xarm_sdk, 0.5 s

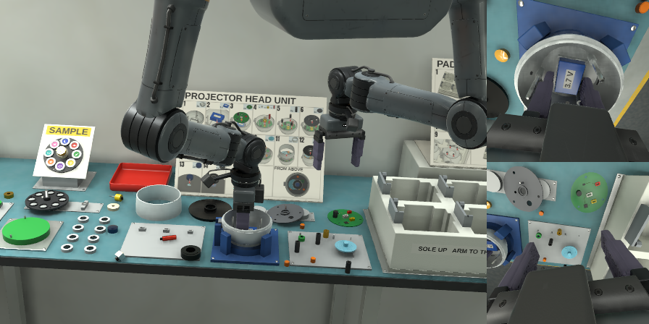R 283 -171 184, 0 0 -100, 0 -100 0, 94. L 242 81 50, 0 0 -100, -95 33 0, 41. Base. Camera -968 487 780, 87 -29 -40, -30 -95 4
right.set_servo_cartesian([282.7, -170.9, 184.3, -179.8, 0.1, 0.1])
right.set_gripper_position(850)
left.set_servo_cartesian([242.2, 81.4, 49.5, -179.9, -0.1, -109.0])
left.set_gripper_position(371)
base.move(0.0, 0.0, 0.0)

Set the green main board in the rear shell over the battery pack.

right.set_servo_cartesian([288.1, -176.1, 170.6, -179.8, 0.1, 3.1])
right.set_gripper_position(488)
left.set_servo_cartesian([242.9, 82.5, 105.4, -179.8, -0.1, -108.0])
base.move(0.1, 0.0, 0.0)
